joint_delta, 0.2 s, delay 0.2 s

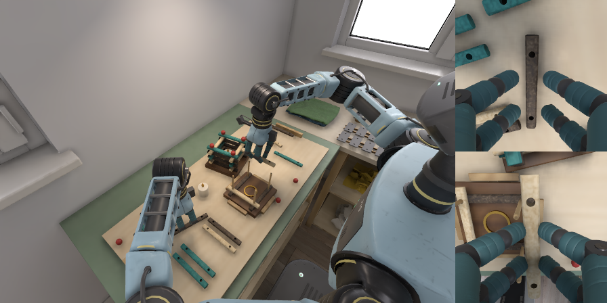R joints 104 33 -91 103 -77 94 -21, 440 -88 155, 0 0 -100, 1 -100 0, 8, tips 19 -11 131, 19 13 131, -19 14 131, -19 -10 131. L joints 96 47 -97 95 -86 87 30, 503 210 70, 0 0 -100, 95 -31 0, 20, tips 18 18 131, 19 -19 132, -19 -18 131, -19 18 131. Torso joints 551. Base. Camera 174 390 681, 47 -56 -69, -77 -64 -1

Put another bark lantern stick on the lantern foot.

R499504500502499499498492t500513494i500479490m500479490r500518491 L500497500501500500503499t500500500i500500500m500501500r500500500 B500500500
